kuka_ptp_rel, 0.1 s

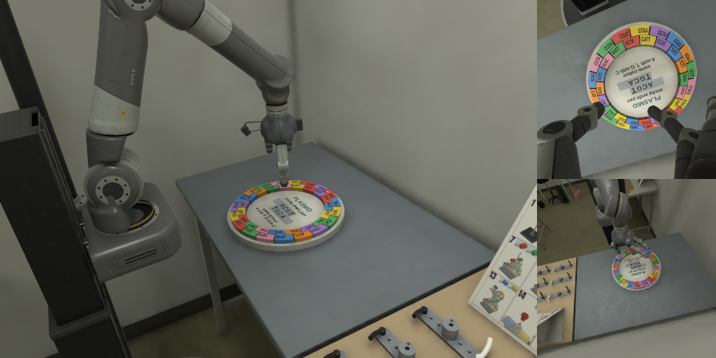R joints 14 12 20 120 -19 56 -71, 500 43 192, 1 2 -100, 42 91 2, 72, tips 0 -49 176, 30 125 157, 0 47 178, -30 124 157. Torso joints 792. Base. Camera 25 -889 720, 37 80 -47, 88 -46 -9

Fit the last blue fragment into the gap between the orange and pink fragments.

PTP_REL {A1 -0.20, A2 0.01, A3 0.11, A4 -0.30, A5 -0.13, A6 0.37, A7 0.19}
GRIP(73.5)
